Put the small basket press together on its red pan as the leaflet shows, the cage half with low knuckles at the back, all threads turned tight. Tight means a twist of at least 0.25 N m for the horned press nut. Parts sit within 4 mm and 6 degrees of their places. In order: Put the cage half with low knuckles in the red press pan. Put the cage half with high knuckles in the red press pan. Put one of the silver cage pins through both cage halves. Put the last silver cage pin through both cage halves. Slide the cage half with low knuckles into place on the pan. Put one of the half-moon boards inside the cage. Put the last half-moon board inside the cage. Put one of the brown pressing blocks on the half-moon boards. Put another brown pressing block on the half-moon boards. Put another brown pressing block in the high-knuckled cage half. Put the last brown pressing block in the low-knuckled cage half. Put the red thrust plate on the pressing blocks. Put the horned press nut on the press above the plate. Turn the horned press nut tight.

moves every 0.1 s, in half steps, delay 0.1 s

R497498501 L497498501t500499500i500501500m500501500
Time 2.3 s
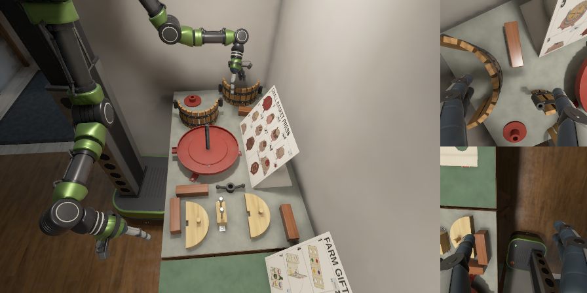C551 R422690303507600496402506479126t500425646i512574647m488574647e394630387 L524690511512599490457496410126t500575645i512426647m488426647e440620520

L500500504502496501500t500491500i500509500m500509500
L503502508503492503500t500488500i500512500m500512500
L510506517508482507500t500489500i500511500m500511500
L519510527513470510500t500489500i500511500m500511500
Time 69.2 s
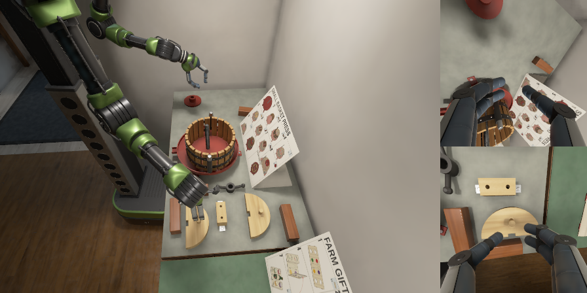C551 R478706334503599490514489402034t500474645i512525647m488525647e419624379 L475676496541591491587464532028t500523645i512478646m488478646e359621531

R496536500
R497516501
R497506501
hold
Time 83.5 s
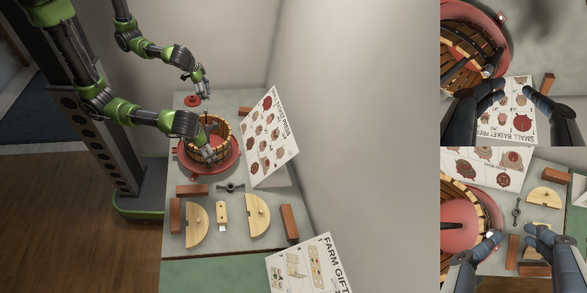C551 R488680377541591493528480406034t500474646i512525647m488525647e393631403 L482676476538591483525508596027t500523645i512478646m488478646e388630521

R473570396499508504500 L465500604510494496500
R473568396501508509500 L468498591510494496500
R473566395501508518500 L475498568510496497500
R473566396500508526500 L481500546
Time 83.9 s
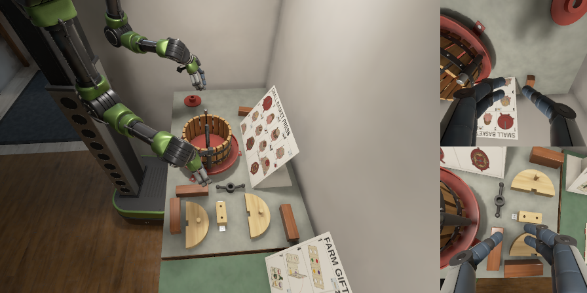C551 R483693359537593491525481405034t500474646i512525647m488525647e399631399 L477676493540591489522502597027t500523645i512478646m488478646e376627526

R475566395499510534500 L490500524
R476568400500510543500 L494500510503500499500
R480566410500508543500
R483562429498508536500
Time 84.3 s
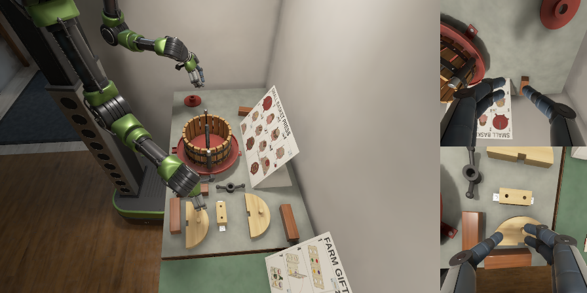C551 R479705341514599491523488403034t500474646i512525647m488525647e413627385 L475676496541591491522500598027t500523645i512478646m488478646e374627527

R490548455498504525500
R491534479
R494518493
R496508500499502502500
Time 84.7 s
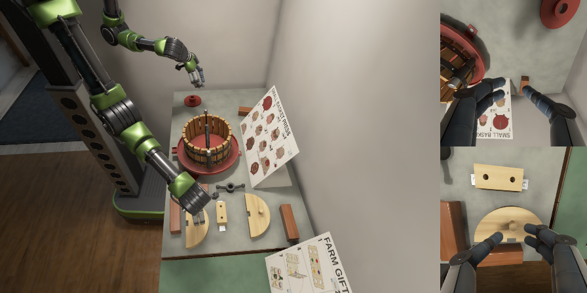C551 R477713334503600491523490403034t500474646i512525647m488525647e421623377 L475676496541591491522500598027t500523645i512478646m488478646e374627527

hold
R499500502 L499500502
hold
hold
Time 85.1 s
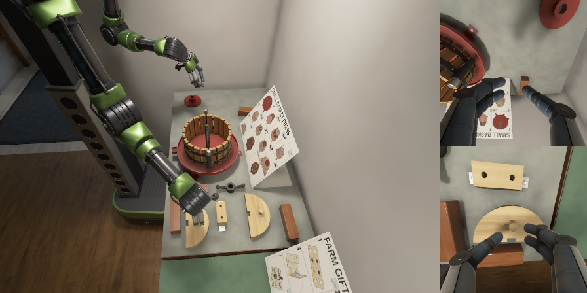C551 R477714334502600490522490403034t500474646i512525647m488525647e421623377 L476676496541591491522500598027t500523645i512478646m488478646e374627527

hold
R497506501
R497518501
R500534500498500499500
R500542500
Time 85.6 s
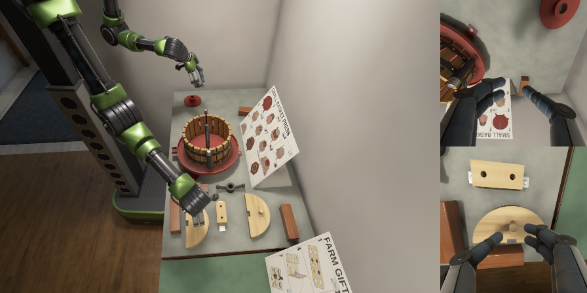C551 R477716335502600490522490403034t500474646i512525647m488525647e422622376 L475676496541591491522500598027t500523645i512478646m488478646e374627527

R500538500
R499526502
R499514502
R497506501
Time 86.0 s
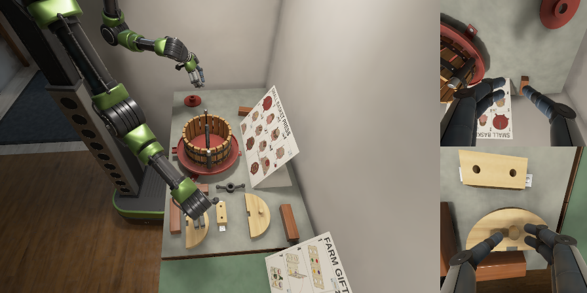C551 R477722334502599490522490403034t500474646i512525647m488525647e425620373 L476676496541591491522500598027t500523645i512478646m488478646e374627527

hold
hold
hold
R499500502t500505500i500496500m500495500
R499504502t500506500i500495500
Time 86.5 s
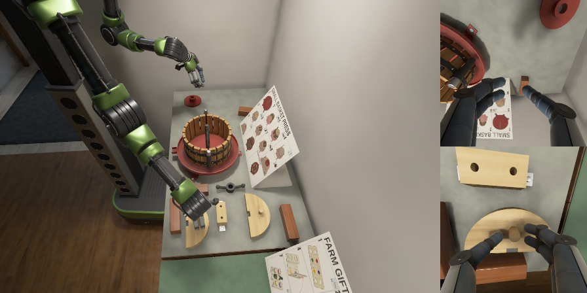C551 R477723334502599490522489403034t500474646i512525647m488525647e426620373 L475676496541591491522500598027t500523645i512478646m488478646e374627527

Rt500506500m500495500
Rt500506500i500495500m500495500
Rt500506500i500495500m500495500
R497498501501500498500t500506500i500495500m500495500
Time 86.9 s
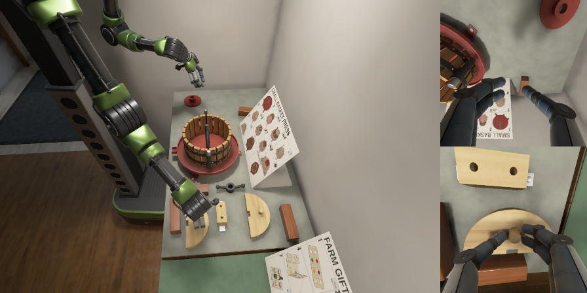C551 R477723334502599490522489403019t500482646i512519647m488518647e426619372 L476676496541591491522500598027t500523645i512478646m488478646e374627527

Rt500506500i500495500m500495500
Rt500501500i500495500m500495500
R497498501i500495500m500495500
Ri500495500m500499499
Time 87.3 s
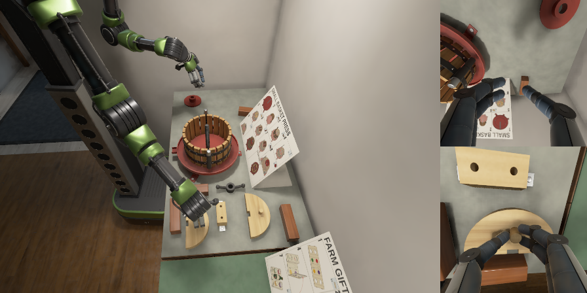C551 R477723334503599490522490403012t500484646i512514647m488514647e426619372 L475676496541591491522500598027t500523645i512478646m488478646e374627527

Rt500509497i500496499m500495498
Rt500522490i500487494m500486494
Rt500527486i500483492m500481492
Rt500524487i500483491m500481491
Ri500482491m500480491
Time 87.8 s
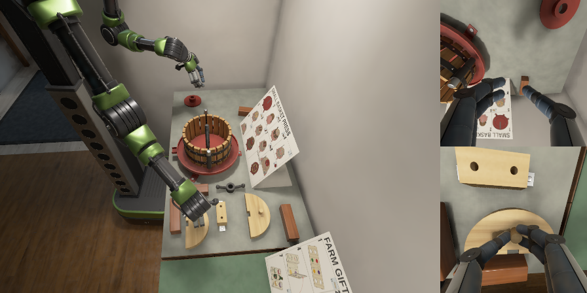C551 R477724334503599490522490403007t500488645i512512646m488512646e426619372 L476676496541591491522500598027t500523645i512478646m488478646e374627527

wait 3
R499496502
hold
hold
R499486502
R499472502499498502500
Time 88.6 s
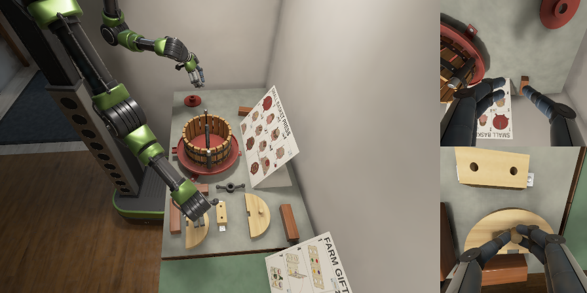C551 R477723334503599490522490403007t500488645i512512646m488512646e426620372 L476676496541591491522500598027t500523645i512478646m488478646e374627527

R500452506494490500500
R502434512488478497500
R503418520481460494500t500524487i500481491m500479490
R505410526472446495500t500527485i500479489m500477489
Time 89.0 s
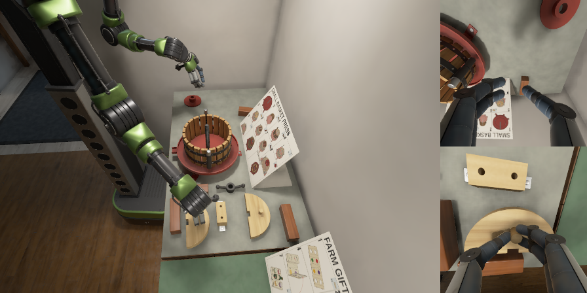C551 R478715335505599486530485406007t500488645i512512646m488512646e419624380 L476676496541591491522500598027t500523645i512478646m488478646e374627527

R505412530467440497500t500529482i500476487m500475487
R507416531466438499500t500530481i500475487m500473486
R508422529465438501500
R506426528464438503500t500530482
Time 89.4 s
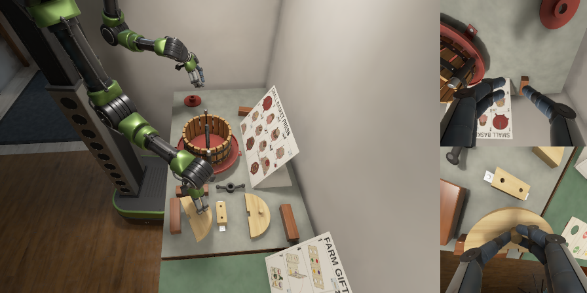C551 R479700340515595471560468427006t500489644i512512646m488512646e410629392 L475676496541591491522500598027t500523645i512478646m488478646e374627527

R504428532465436506500
R502430533467436508500
R500434537470436510500
R497438540472434510500
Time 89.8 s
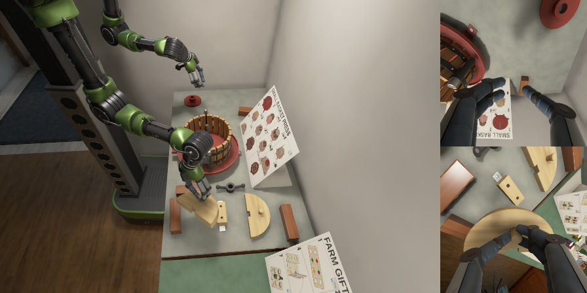C551 R481688345525588460584459463006t500489644i512512646m488512646e402630399 L476676496541591491522500598027t500523645i512478646m488478646e374627527

R493444545476434512500
R487448549478432511500
R484454552483432510500
R480458555487430510500
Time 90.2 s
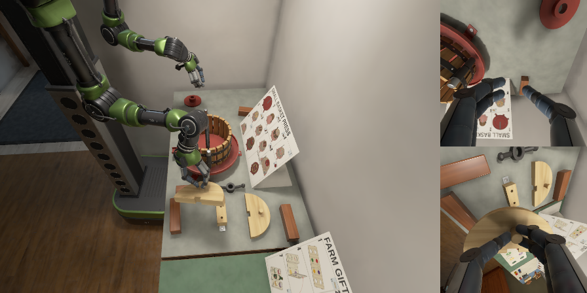C551 R480678353536584460593463506006t500489644i512512646m488512646e393631403 L476676496541591491522500598027t500523645i512478646m488478646e374627527

R477464558490430509500
R474470561493428506500
R470476563497428503500
R467478566500428500500
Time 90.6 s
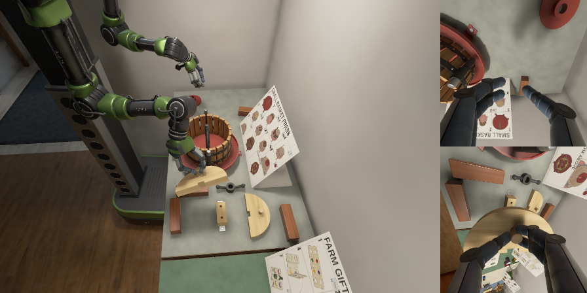C551 R477672363546585474583469547006t500489644i512512646m488512646e380630406 L476676496541591491522500598027t500523645i512478646m488478646e374627527

R466480568500428496500
R466482568500428494500
R465482570497428492500
R468480575494428493500
